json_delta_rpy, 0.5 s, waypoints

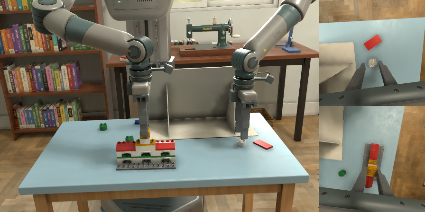R 564 113 122, 0 0 -100, 99 15 0, 31. L 419 427 52, 0 0 -100, 96 26 0, 46. Base. Camera 1476 336 557, -92 -17 -36, -17 98 -5

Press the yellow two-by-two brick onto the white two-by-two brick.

{"right": {"position": {"x": -0.1, "y": -0.2, "z": -7.6}, "rotation": {"roll": 0.3, "pitch": 0.0, "yaw": 0.0}, "grip": 0.00}, "left": {"position": {"x": 1.3, "y": -0.4, "z": -0.4}, "rotation": {"roll": 0.4, "pitch": 0.0, "yaw": 0.1}}, "base": {"forward": -0.4, "left": 0.2, "turn_left": 0.0}}
